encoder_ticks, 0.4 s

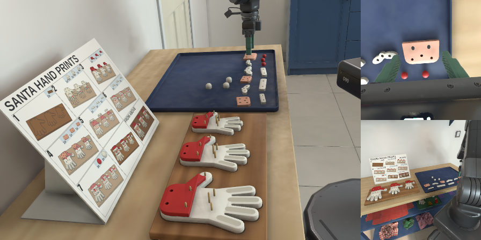R joints 60 58 73 0 49 -31, 292 -536 43, 0 0 -100, -48 -88 0, 77. Torso joints 455. Base. Camera 837 840 497, -14 -88 -46, -97 21 -10
2732,2714,2876,2049,2601,1690,77,455,0,0,2048

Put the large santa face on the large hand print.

2734,2716,2875,2047,2597,1690,77,455,0,0,2048
